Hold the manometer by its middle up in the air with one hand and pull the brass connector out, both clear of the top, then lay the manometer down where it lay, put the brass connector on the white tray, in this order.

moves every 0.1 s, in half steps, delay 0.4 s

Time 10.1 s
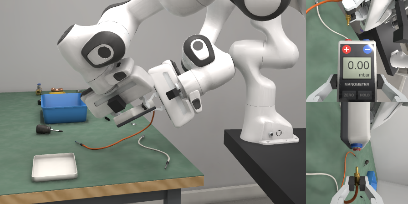C511 R497565569411543488455413520009e589455630 L489563539560576527579450464065e558479475

hold
hold
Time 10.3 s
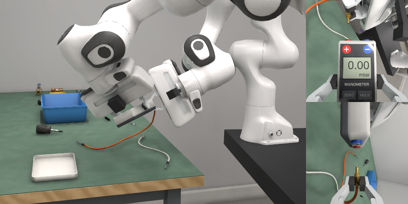C511 R497565569411544488455413520009e589455631 L489563539560576527579450464065e558479475

hold
L498504499501498503500
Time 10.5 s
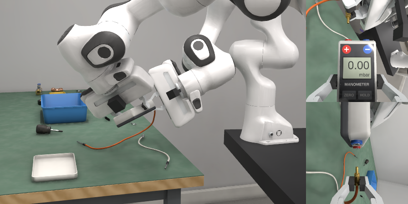C511 R497565569411544488455413520009e589455631 L489563539560576527579450464065e558479475

L498512499502494508500e507492488
L499522502502488513500
L499530502503482518500
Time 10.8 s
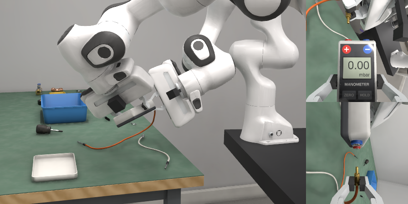C511 R497565569411544488455413520009e589455631 L489563539560576527579450464065e558479475

L499538502505478524500
L498542499505474526500
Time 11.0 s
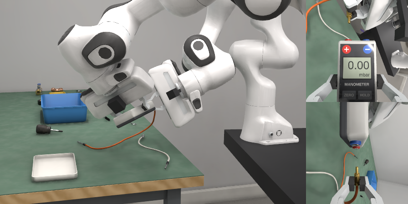C511 R497565569411544488455413520009e589455631 L489563539558576528580452465065e558479475

L498544499504474525500
L498542499504474525500
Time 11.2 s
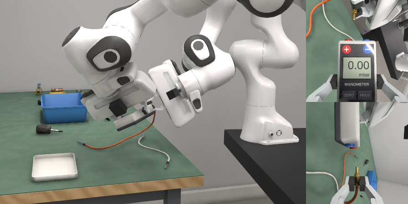C511 R497565569411544488455413520009e589455631 L489567539552579531584456469065e559478474

L497544498503474527500
L498544499503476527500
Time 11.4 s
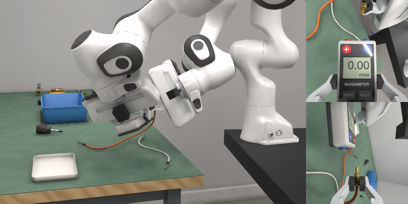C511 R497565569411544488455413520009e589455631 L488571539542583537591465476065e562474473

L500544500504478525500
L498544499503478523500
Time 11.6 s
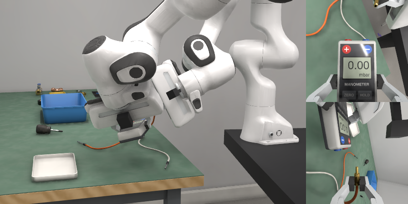C511 R497565569411544488455413520009e589455631 L488576539530586542595474485065e565472472

L499546497503482515500
L500542500501490510500
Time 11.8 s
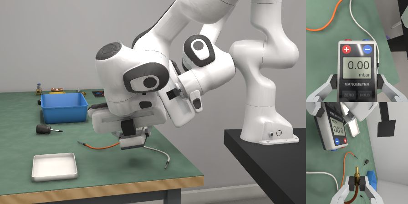C511 R497565569411544488455413520009e589455631 L488581539517587546599484494065e567470472

L500536500501494505500
L502528501501498503500
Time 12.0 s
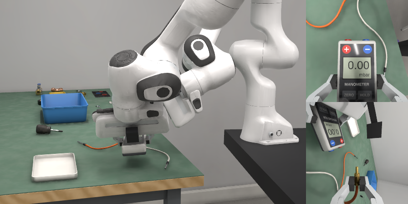C511 R497565569411544488455413520009e589455631 L488585539508588547600491500065e567470472

L502516501
L500508500
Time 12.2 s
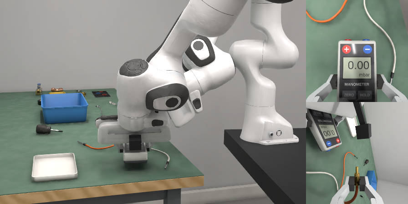C511 R497565569411544488455413520009e589455631 L488590539499587549600498507065e565471472

hold
hold
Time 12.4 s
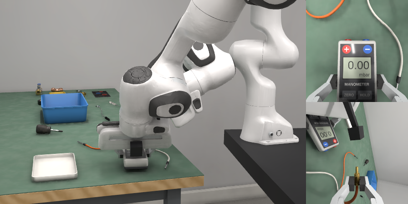C511 R497565569411544488455413520009e589455631 L488595539495587549600500510065e563474472

hold
hold
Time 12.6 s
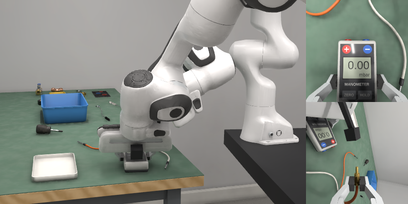C511 R497565569411544488455413520009e589455631 L488596539495587549600500509065e561475472

L500502500500500500515
hold
hold
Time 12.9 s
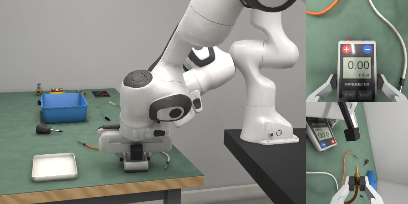C511 R497565569411544488455413520009e589455631 L488596539495587549600500509065e561475472

hold
hold
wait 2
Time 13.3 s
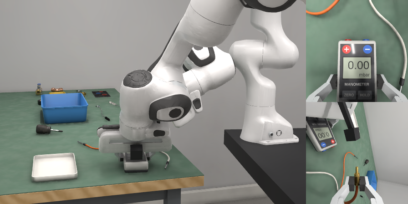C511 R497565569411544488455413520009e589455631 L488596539496587549600500509069e561475472

hold
L500490500
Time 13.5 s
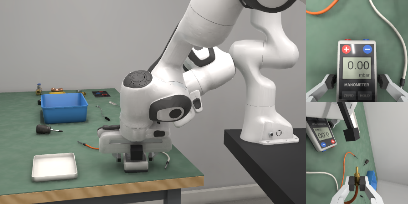C511 R497565569411544488455413520009e589455631 L488597539496587549600500509080e561475472

L500480496
L502466492
L506454485
L516444472
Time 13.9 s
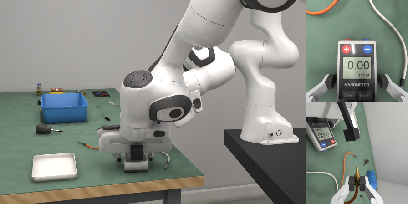C511 R497565569411544488455413520009e589455631 L488596539495587549600500509080e561475472

L525442457
L540446444
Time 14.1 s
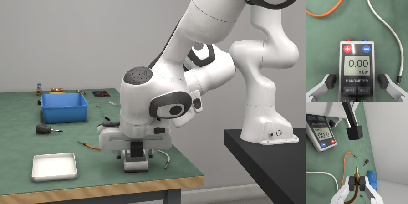C511 R497565569411544488455413520009e589455631 L488594538495587549600500509080e563474472

L549450436
R493502496498500496500 L553452429
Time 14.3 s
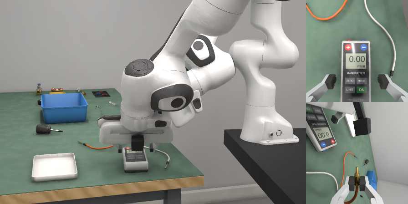C511 R497565569411544488455413520009e589455631 L489588536495587549600500509080e566470471

R481506489495502492500 L553454429
R464512479492502486500e486516461 L548458435
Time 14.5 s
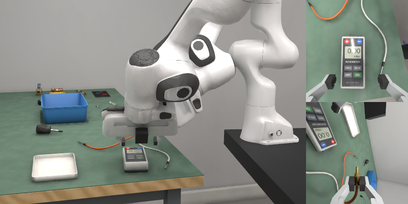C511 R497565569411544488455413520009e589455631 L492581531495587549600501510080e573465470

R449516468489504480500 L541462445
R437520458485504475500 L528474461
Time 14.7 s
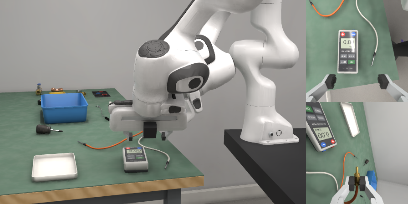C511 R497565569411544488454413520009e589455631 L498576523494587549600501510080e582459471

R431522455484504472500 L518484478
R427524455483504469500 L507494488
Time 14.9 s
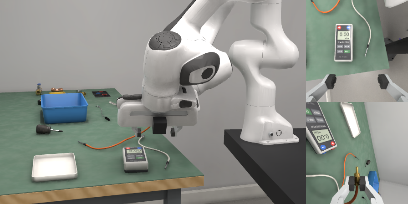C511 R494566567413547487451416523009e588455629 L504571516494587549600501510080e593454474

R431522455482504471500
R438520459484504476500e447548469 L500500500
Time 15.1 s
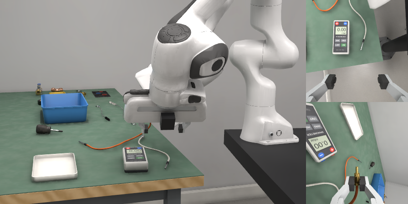C511 R490567564416552487447420527009e586458623 L507568511494587549600501510080e602452479

R447516464486502480500e444536497
R450512466485502482500e434526526
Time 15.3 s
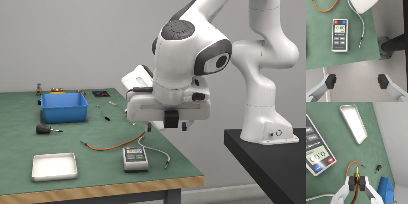C511 R480570558423562485437430534009e581463616 L509566508495587549600501510080e606451481

R445512463484502479500
R442514461483504478500
